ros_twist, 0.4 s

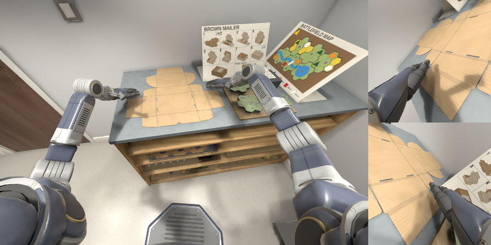R 709 -155 867, 4 4 -100, 79 61 6, 28, tips 56 104 74, 26 140 101, 4 153 102, -18 145 97, -39 120 88. L 599 330 868, 5 -1 -100, -98 21 -5, 28, tips 55 -104 74, 26 -141 100, 5 -153 102, -18 -145 97, -40 -123 85. Base. Head 3 51. Camera 110 5 1367, 62 4 -78, 6 -100 0

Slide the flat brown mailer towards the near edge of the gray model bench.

right_twist: {linear: {x: -0.002, y: 0.001, z: -0.075}, angular: {x: -0.02, y: 0.00, z: 0.00}}
right_gripper: {position: 0.029}
right_thumb: {thumb_x: 0.000, thumb_y: 0.000, thumb_z: 0.000}
right_index: {index_x: 0.000, index_y: 0.000, index_z: 0.000}
right_middle: {middle_x: 0.000, middle_y: 0.000, middle_z: 0.000}
right_ring: {ring_x: 0.000, ring_y: 0.000, ring_z: 0.000}
right_little: {little_x: 0.000, little_y: 0.000, little_z: 0.000}
left_twist: {linear: {x: -0.002, y: -0.001, z: -0.074}, angular: {x: 0.00, y: 0.00, z: 0.00}}
left_gripper: {position: 0.028}
left_thumb: {thumb_x: 0.000, thumb_y: 0.000, thumb_z: 0.000}
left_index: {index_x: 0.000, index_y: 0.000, index_z: 0.000}
left_middle: {middle_x: 0.000, middle_y: 0.000, middle_z: 0.000}
left_ring: {ring_x: 0.000, ring_y: 0.000, ring_z: 0.000}
left_little: {little_x: 0.000, little_y: 0.000, little_z: 0.000}
cmd_vel: {linear: {x: 0.000, y: 0.000}, angular: {z: 0.000}}
head: {pan: 0.00, tilt: 0.00}
